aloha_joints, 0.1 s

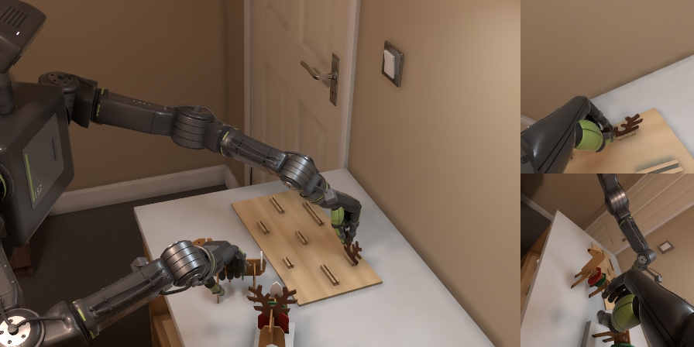R joints 62 47 -58 97 103 -58 -56, 505 -112 937, 24 24 -94, 0 97 25, 22, tips 15 28 124, 21 65 125, 4 65 125, -12 66 122, -28 68 109. L joints 75 13 -73 43 35 -66 79, 733 185 861, 15 -11 -98, -77 -64 -4, 0, tips 15 -39 125, 16 -54 126, 6 -44 74, -10 -40 66, -21 -39 60. Torso joints 383. Base. Camera 793 -1266 1947, -15 83 -53, 98 19 1
[1.306, 0.229, -1.273, 0.747, 0.605, -1.155, 1.379, 0.00, 0.015, -0.039, 0.125, 0.016, -0.054, 0.126, 0.006, -0.044, 0.074, -0.010, -0.040, 0.066, -0.021, -0.039, 0.060, 1.080, 0.828, -1.013, 1.701, 1.804, -1.017, -0.983, 0.23, 0.015, 0.028, 0.124, 0.021, 0.065, 0.125, 0.004, 0.065, 0.125, -0.012, 0.066, 0.122, -0.028, 0.068, 0.109, 0.383, 0.000, 0.000, 0.000]

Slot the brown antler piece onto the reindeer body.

[1.305, 0.229, -1.273, 0.747, 0.605, -1.154, 1.379, 0.00, 0.016, -0.046, 0.122, 0.017, -0.047, 0.123, 0.006, -0.044, 0.071, -0.010, -0.040, 0.063, -0.021, -0.039, 0.057, 1.080, 0.828, -1.013, 1.701, 1.804, -1.017, -0.983, 0.23, 0.016, 0.029, 0.124, 0.021, 0.065, 0.125, 0.004, 0.065, 0.125, -0.012, 0.066, 0.122, -0.028, 0.068, 0.109, 0.383, 0.000, 0.000, 0.000]
